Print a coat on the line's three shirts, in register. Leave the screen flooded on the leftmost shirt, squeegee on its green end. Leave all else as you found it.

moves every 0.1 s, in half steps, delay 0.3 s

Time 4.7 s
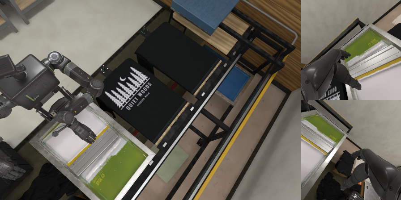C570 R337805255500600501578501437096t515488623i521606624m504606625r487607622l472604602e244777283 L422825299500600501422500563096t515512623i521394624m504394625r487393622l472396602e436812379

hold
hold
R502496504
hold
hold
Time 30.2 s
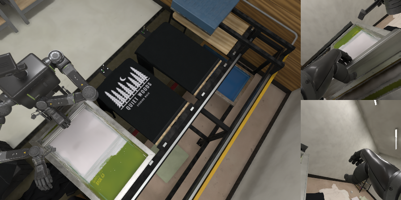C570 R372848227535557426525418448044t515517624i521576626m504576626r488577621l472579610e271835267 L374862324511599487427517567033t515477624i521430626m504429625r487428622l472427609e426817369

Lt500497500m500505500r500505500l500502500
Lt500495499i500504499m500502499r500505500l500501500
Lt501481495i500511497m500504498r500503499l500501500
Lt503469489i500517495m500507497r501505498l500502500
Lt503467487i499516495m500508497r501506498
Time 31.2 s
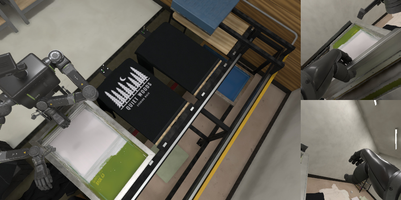C570 R372848228535557426525418448044t515517624i521576626m504576626r488577621l472579610e271835267 L375863324509599491428513568022t515472624i521434625m504435625r488435622l472432609e427816369

L535520475525498526500l501503500
L533524476525500526500
L529530478524500524500
L528532481521498523500
L525536483522498525500
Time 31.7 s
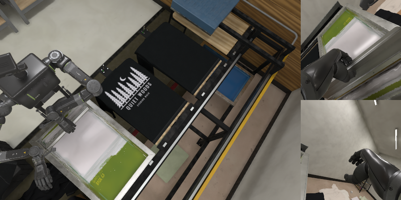C570 R372848228535557426525418448044t515517624i521576626m504576626r488577621l472579610e270835267 L382866318485598514428480567022t515472624i521434625m504435625r488435622l472431609e434810377

L523540484524500524500
L520542487523500522500
L512536492517500516500
hold
hold
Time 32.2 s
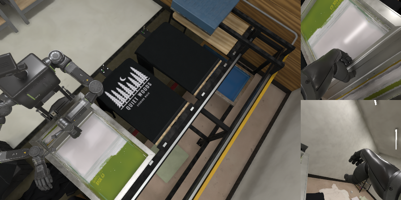C570 R373848227535558426525418448044t515517624i521576626m504576626r488577621l472579610e270835267 L388874313462586534437449559022t515471623i521434625m504434626r488433622l472431610e434818379

L495504507
hold
R499498503502502499500t500496500i500505500m500505500r500505500l500505500 L498510505t501484495i500510497m501506497r500504499l501502500
R500500504504502498500t500490500i500511500m500511500r500511500l500511500 L499520503t499500500i500501500m500501500r500501500l500499500
R501500506508506498500l501507500 L501526502499500494500t500501500i500499500m500499500r500499500
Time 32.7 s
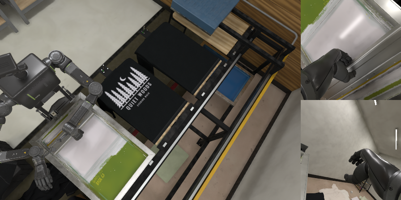C570 R372848227535557426525418448044t515517624i521576626m504576626r488577621l472579610e270835267 L390877312455580539441441555023t515471623i521433626m503434626r488433622l472431610e433821378

R502502508512508498500r500506500l501503500 L503524501t500501501i500499500m500499500r500499499l500498500
R503504510519512497500l500502500 L505514497t501499500i500499500m500498500r500498499l500498500
R504506512525514496500 L509506495t500500499i500499499m500497499r500498500l500498500
R505508513531518495500 L512502492t500507500i500494499m500491499r501494499l500493500e496492493
R505508513534518496500 L515498490t500514500i500488499m500488499r501492499l500488500
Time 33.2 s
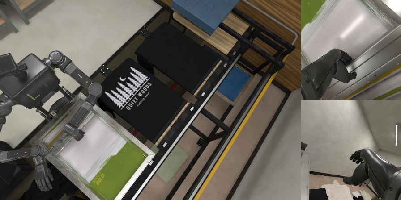C570 R373849228533562429521422441064t515507624i521587626m504587626r487587622l473588610e272837267 L391881311457581540441441555030t515476624i521429626m504432626r487430623l472429610e432823378

R505508513534520496500 L517494489t500518501i499482499m500485500r501485499l500485499
R504510512534520496500e538510496 L517492489t500512500i499484498m500489499r500485499l501491500
R504510512534520496500 L521486489498498496500i500486499m500494500r499492500
R504508512536520495500 L526476489495492494500i500489499r499499500l500498500
R504510512536520495500 L538462499493482486500
